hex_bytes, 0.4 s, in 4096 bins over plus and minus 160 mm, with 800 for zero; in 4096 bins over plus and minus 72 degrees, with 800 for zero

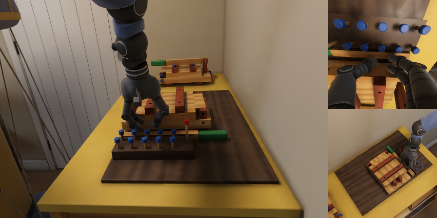R -76 313 619, 2 96 27, -100 0 9, 27, tips 0 -25 177, 15 25 179, -15 23 178. Base. Camera 394, -3 40 92, 100 8 0

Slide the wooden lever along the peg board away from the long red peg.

7CB80185E800800800D33800800800800800800800800800800800800
